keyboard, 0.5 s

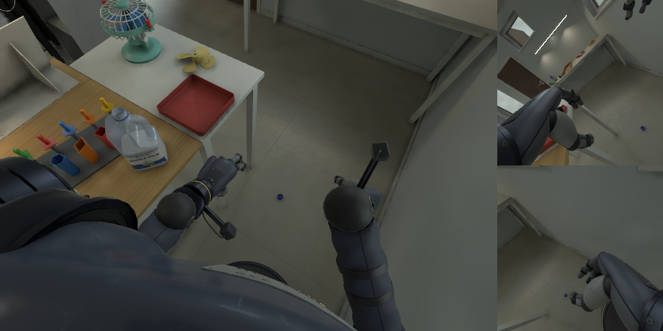R 237 536 238, -10 73 68, 91 35 -24, 18, tips 15 24 124, 15 70 126, 6 44 74, -10 40 66, -21 39 59. L -45 595 277, 12 94 33, -53 34 -78, 62, tips 15 -9 125, 24 -85 125, 6 -85 125, -10 -41 66, -21 -39 60. Base. Head 22 62. Camera 1604, 0 88 47, 100 0 0

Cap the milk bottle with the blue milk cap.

R> x1 B 90 -3 -3.9
